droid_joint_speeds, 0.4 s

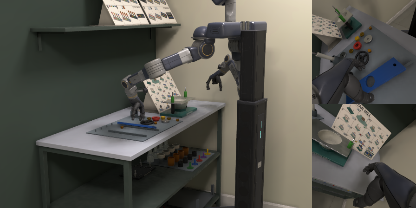R joints 106 13 -61 116 36 -91 -33, 354 -398 152, 0 0 -100, 100 0 0, 84, tips 15 -3 124, 23 96 125, 7 96 125, -10 40 66, -22 39 60. L joints 59 71 -106 70 101 -62 -76, 472 309 58, -3 23 -97, -14 96 24, 79, tips 15 0 124, 24 -94 126, 7 -94 125, -10 -40 66, -21 -39 60. Torso joints 709. Base. Camera -1113 2171 644, 60 -77 -20, -79 -61 -1

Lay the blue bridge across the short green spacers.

[0.00, 0.00, 0.00, 0.00, 0.00, 0.00, 0.00, 0.12, 0.000, 0.000, 0.000, 0.000, 0.000, 0.000, 0.000, 0.000, 0.000, 0.000, 0.000, 0.000, 0.000, 0.000, 0.000, -0.01, -0.08, -0.01, -0.09, -0.03, 0.03, -0.07, 0.30, 0.000, -0.017, -0.002, 0.000, 0.010, 0.000, 0.001, 0.012, -0.001, 0.000, 0.000, 0.000, 0.000, 0.000, 0.000, 0.000, 0.000, 0.000, 0.000]
